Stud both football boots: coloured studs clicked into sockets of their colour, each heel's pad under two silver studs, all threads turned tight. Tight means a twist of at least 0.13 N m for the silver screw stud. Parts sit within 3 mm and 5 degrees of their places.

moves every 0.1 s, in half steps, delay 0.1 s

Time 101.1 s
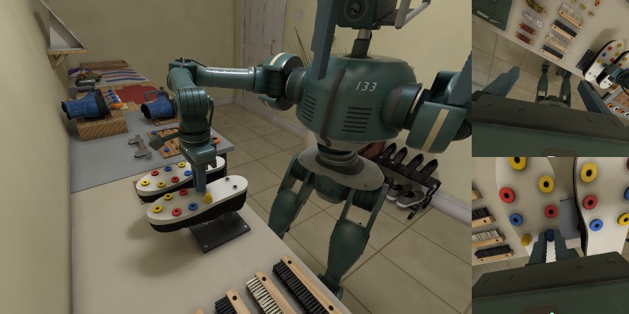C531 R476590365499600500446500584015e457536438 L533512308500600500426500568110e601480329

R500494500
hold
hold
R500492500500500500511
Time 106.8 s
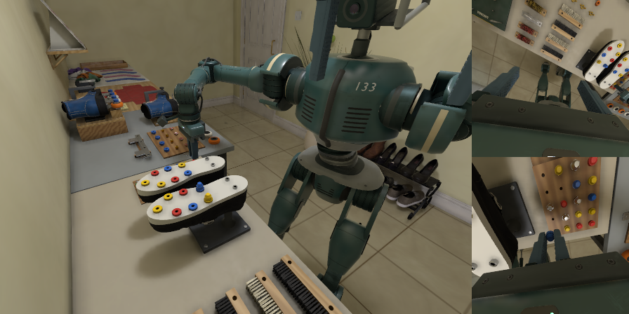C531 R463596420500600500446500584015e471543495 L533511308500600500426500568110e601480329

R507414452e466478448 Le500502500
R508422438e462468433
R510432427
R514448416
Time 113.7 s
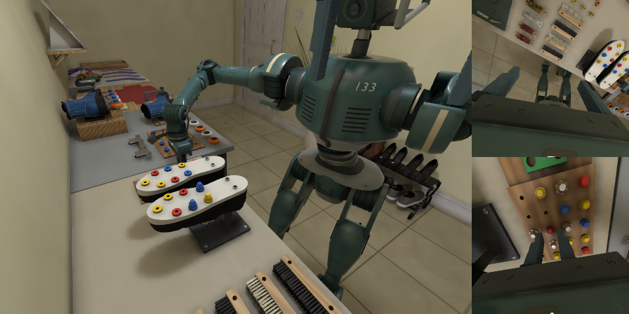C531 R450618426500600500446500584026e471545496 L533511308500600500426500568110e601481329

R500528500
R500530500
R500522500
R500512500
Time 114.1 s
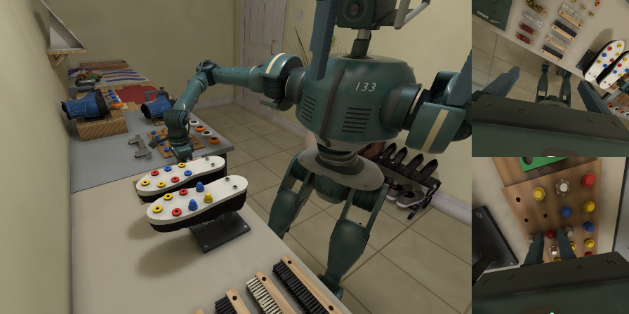C531 R450624426500600500447500585026e471545495 L533511308500600500426500568110e601481329

hold
hold
R500498500500500500474
hold
hold
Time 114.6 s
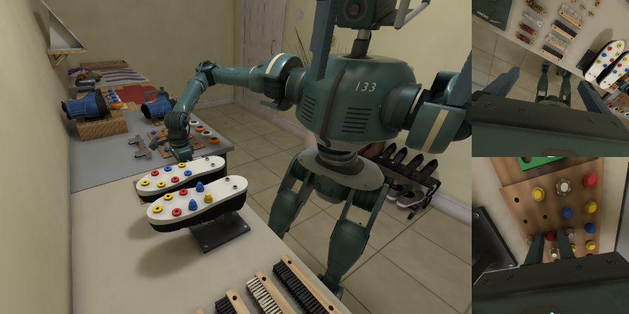C531 R450624426500600500447500585022e471546495 L533511308500600500426500568110e601481329

hold
R500496500
R500474500
R502446499
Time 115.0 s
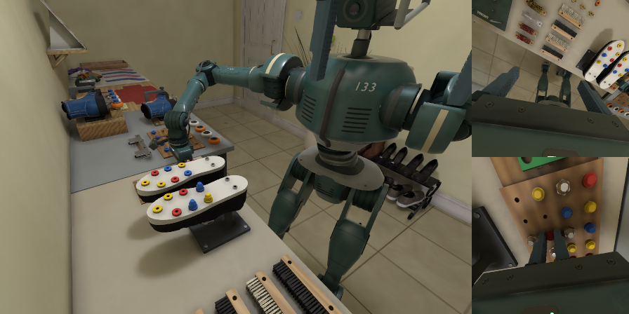C531 R450624426500600500447500585015e471545495 L533511308500600500426500568110e601481329

R502420496
R503404490
R506398481
R508398471
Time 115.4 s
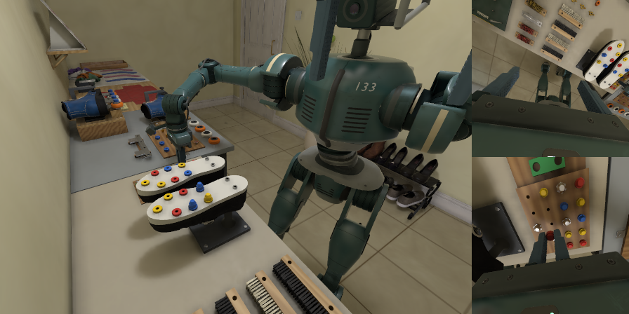C531 R451605424499600499447500585015e472543496 L533511308500600500426500568110e601481329

R512404453
R516416438e463478441 Le500502500
R518428421502498499500
R520442410
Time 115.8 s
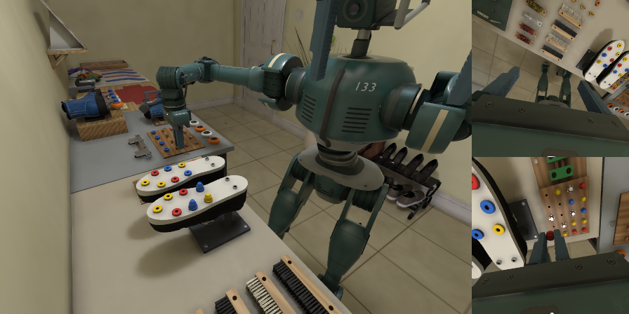C531 R454584413499600500447500585015e464539484 L533511308500600500426500568110e601481329

R524464402
R526478395
R525492393
R525502393e485482401
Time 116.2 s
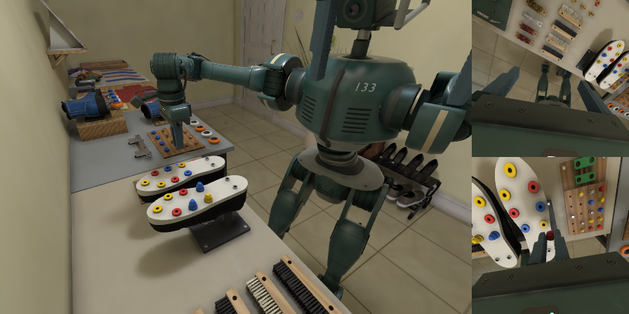C531 R459577391500600500446500584015e457535462 L533511308500600500426500568110e601481329

R524512399
R521518409
R518522424
R514522442
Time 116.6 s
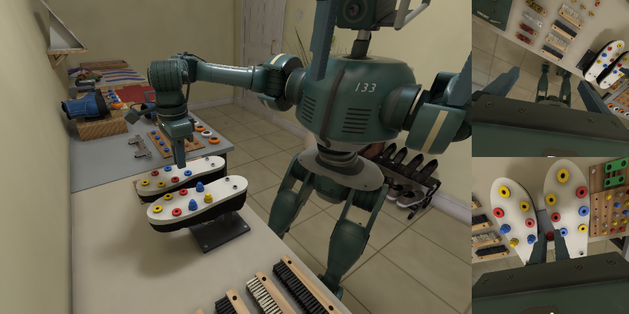C531 R465580369500600500446500584015e457533442 L533511308500600500426500568110e601481329

R508518464
R503512480
R501506492
hold
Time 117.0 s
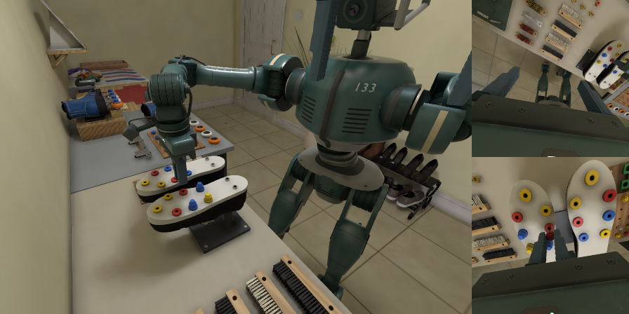C531 R466583362500600500446500584015e457534437 L533511308500600500426500568110e601481329

hold
hold
hold
R501514502
R501528502
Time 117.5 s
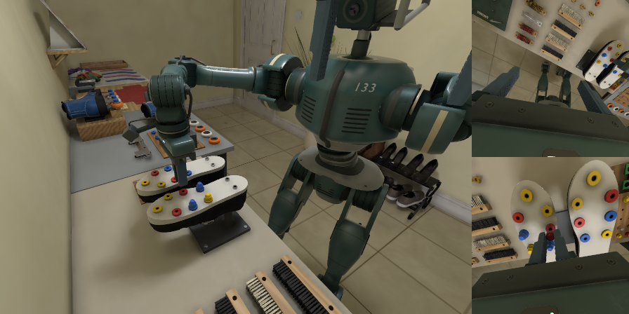C531 R466584362500600500446500584015e457535437 L533511308500600500426500568110e601481329

R500528500
R500524500
R500524500
R498526501
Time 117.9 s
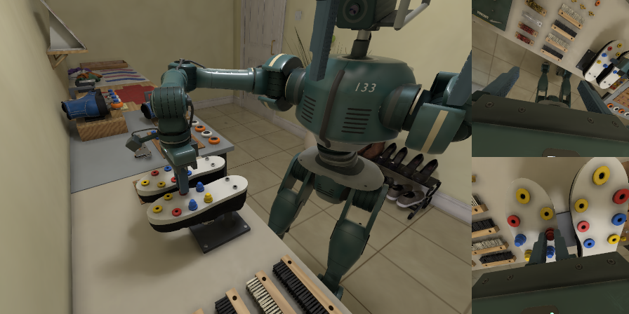C531 R466589362500600500446500584015e457537437 L533511308500600500426500568110e601481329

R498532501
R498536501
R498526501
R498514501
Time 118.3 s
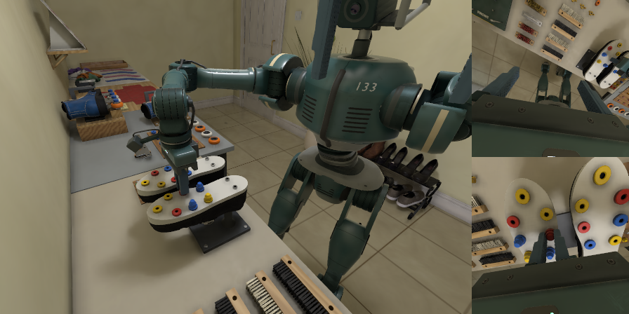C531 R466590362499600499446500584015e457537437 L533511308499600500426500568110e601481329

R498506501
R500500500502502499500
R500498500
hold
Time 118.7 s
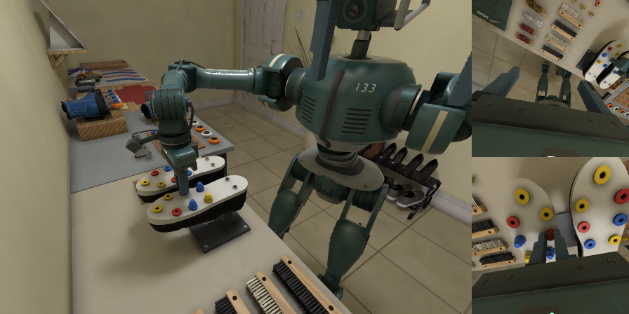C531 R466590362500600500447500585015e457537437 L533511308500600500426500568110e601481329

hold
R500496500
hold
R500494500
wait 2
R498494501500500500511
hold
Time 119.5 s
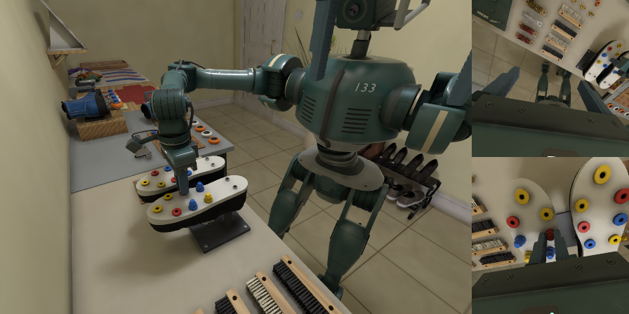C531 R466589362500600500447500585020e457537437 L533511308500600500426500568110e601481329

R501498502
hold
R500488500
R500464500
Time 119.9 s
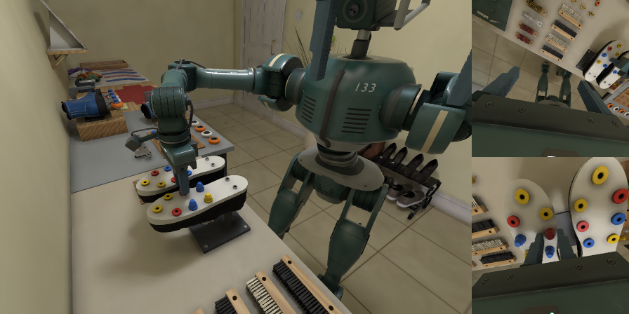C531 R466588362500600500447500585026e457537437 L533511308500600500426500568110e601481329

R490450517
R473456551
R458470577
R451486587e499498591
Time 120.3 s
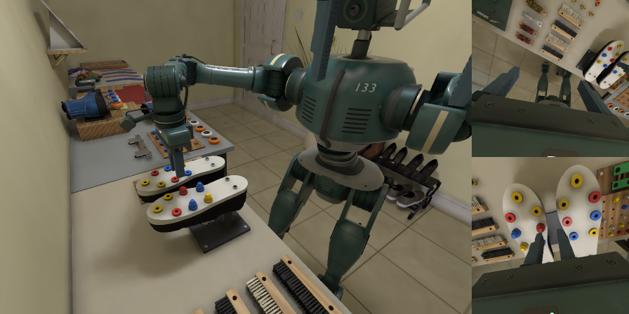C531 R461579372500600500447500585026e457534447 L533511308500600500426500568110e601481329

R449500591e504502588
R449510591
R448516590
R449522589
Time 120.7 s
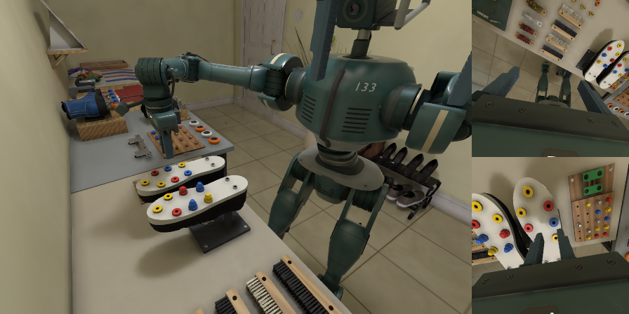C531 R449580392500600500447500585026e458536466 L533511308500600500426500568110e601481329

R449530589500500500500
R451534585
R453540583
R455548579
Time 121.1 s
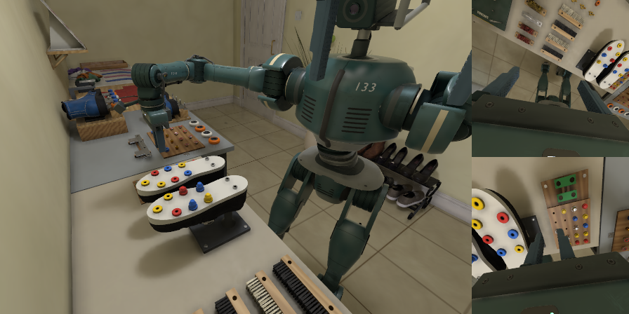C531 R438587411500600500447500585026e463540482 L533511308500600500426500568110e601481329

R457558575
R460566570
R466574561
R471580547
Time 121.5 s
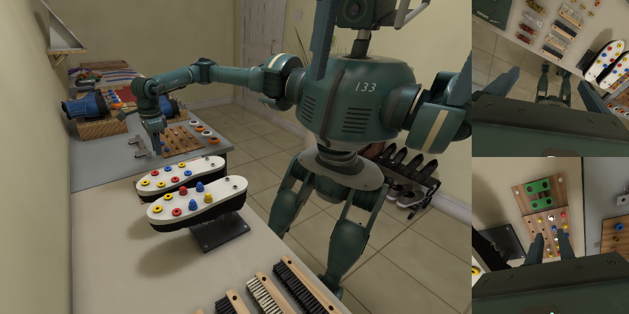C531 R430600425501600500447500585026e467543489 L533511308500600500426500568110e601481329

R481576532
R490566517
R495546506
R497528502
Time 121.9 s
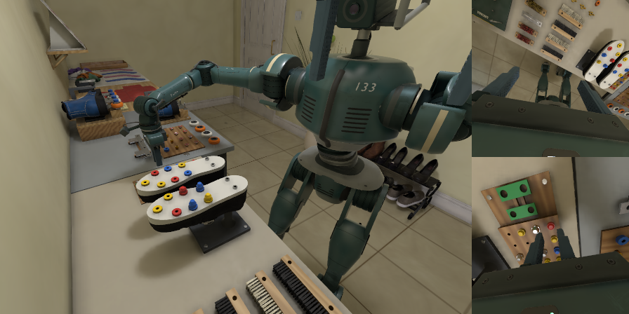C531 R427616431501600500447500585026e469545492 L533511308500600500426500568110e601481329

R498514501
R500506500
hold
hold
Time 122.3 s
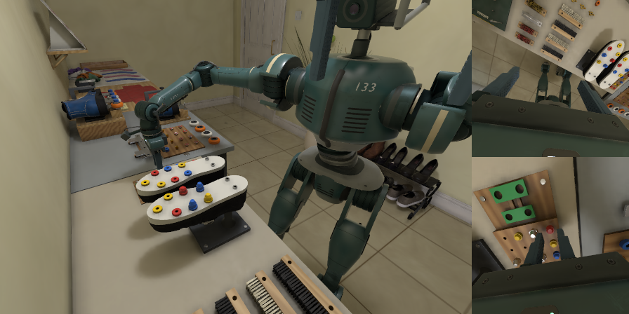C531 R426618431500600500447500585026e468545491 L533511308500600500426500568110e601481329

hold
R500514500
R500528500498500501500
R500530500
R500522500
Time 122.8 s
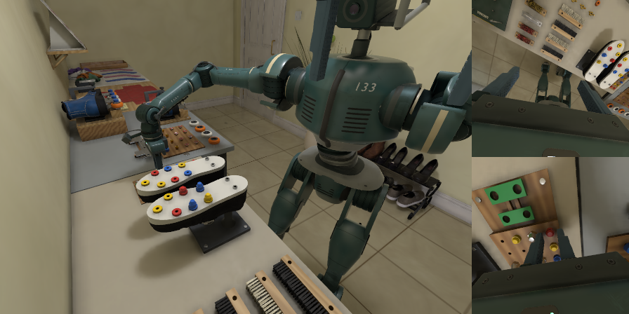C531 R426623431500600500447500585026e468546491 L533511308500600500426500568110e601481329

R502512499
hold
R500500500
hold
R500500500500500500474
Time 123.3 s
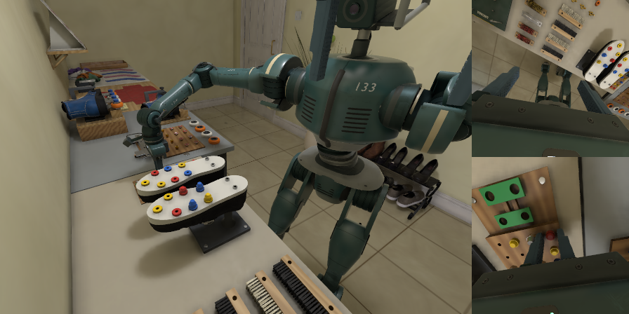C531 R427625431500600500447500585026e468546490 L533511308500600500426500568110e601481329

hold
hold
hold
R500494500
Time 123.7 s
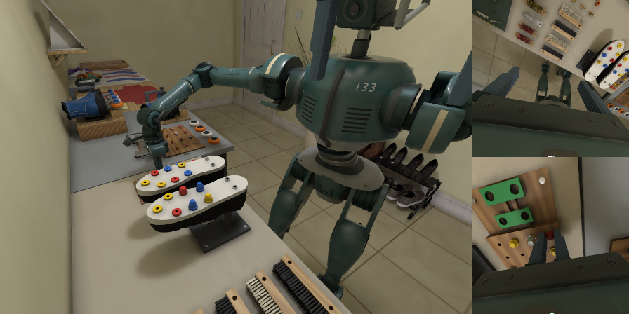C531 R427625431500600500447500585015e468546490 L533511308500600500426500568110e601481329

R500472500
R502446499
R505424494
R508408484
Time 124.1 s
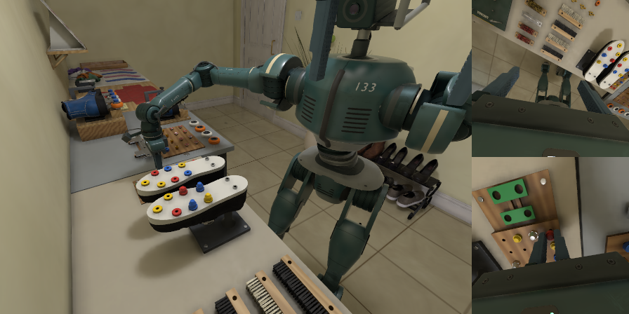C531 R427616431500600500447500585015e469545492 L533511308500600500426500568110e601481329

R514406469
R521408454e486484478 Le498500501
R527420437
R533432425
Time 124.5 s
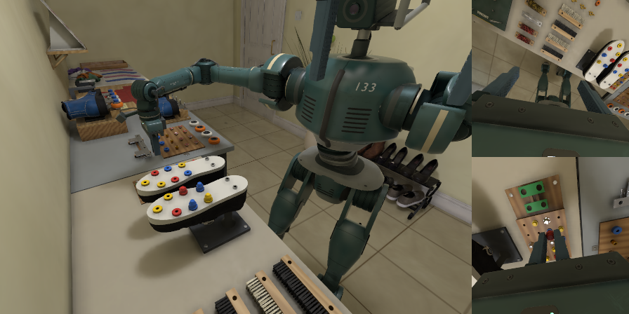C531 R430596423499600499447500585015e466542488 L533511308500600500426500568110e601481329

R539444415502500499500
R541454411
R543464407
R542472406e477478427
